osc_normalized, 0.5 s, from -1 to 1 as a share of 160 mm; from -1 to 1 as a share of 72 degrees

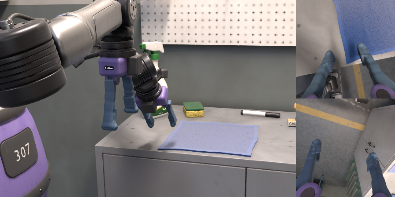R 374 50 221, 0 0 -100, 0 100 0, 100. L 333 451 81, 9 55 -83, 99 1 11, 51. Camera 709 -755 485, -31 91 -26, 95 32 -3

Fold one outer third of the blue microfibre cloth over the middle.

[0.000, 0.000, 0.000, 0.000, 0.000, 0.000, -1.00, -0.003, 0.007, -0.029, 0.006, -0.008, 0.038, -0.02]
